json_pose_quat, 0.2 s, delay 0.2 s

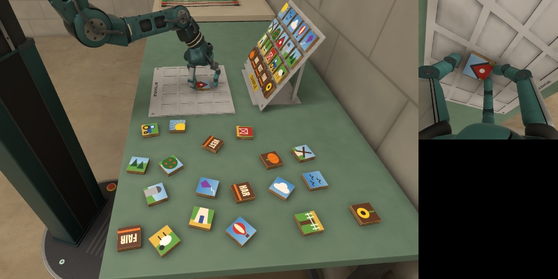R 339 346 845, -7 3 -100, -94 -35 5, 52, tips 0 -66 153, 16 9 152, -16 9 152. Base. Camera 604 -464 1378, -19 70 -69, 96 27 1
{"arm": {"position": [0.339, 0.346, 0.845], "rotation": [0.006, 0.821, -0.570, -0.037], "gripper": 0.052, "thumb": [0.000, -0.066, 0.153], "index": [0.016, 0.009, 0.152], "middle": [-0.016, 0.009, 0.152]}, "base": [0.000, 0.000, 0.000]}

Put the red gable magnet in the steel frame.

{"arm": {"position": [0.336, 0.342, 0.861], "rotation": [0.009, 0.818, -0.574, -0.035], "gripper": 0.051, "index": [0.014, 0.008, 0.151]}}
